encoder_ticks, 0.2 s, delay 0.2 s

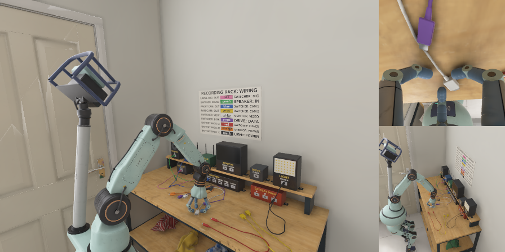R joints 11 23 112 7 44 115, 389 -69 3, -13 8 -99, -66 -75 3, 38, tips 0 -27 132, 23 14 132, -23 14 133. Torso joints 233. Base. Camera -327 -722 628, 72 68 -15, 68 -73 -5
2177,2312,3321,2127,2551,3352,38,0,-27,132,23,14,132,-23,14,133,233,0,0,2048

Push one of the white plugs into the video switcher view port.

2177,2315,3322,2128,2544,3351,32,0,-21,132,21,12,133,-19,11,133,233,0,0,2048
